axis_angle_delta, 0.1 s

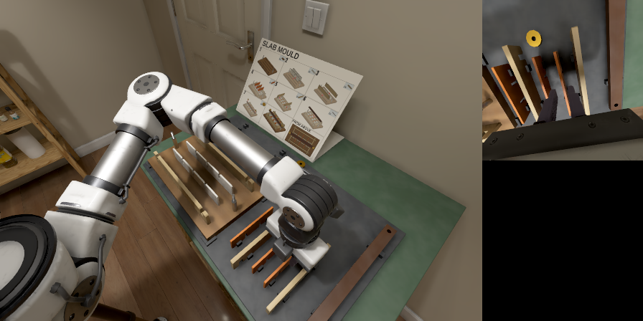R 590 -157 81, 0 1 -100, 0 -100 -1, 21. Base. Camera 412 -240 596, 40 53 -74, 77 -64 -4

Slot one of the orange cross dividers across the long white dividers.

position: 0.0 0.0 -0.2; rotation: -0.80 0.60 -0.06 0.3
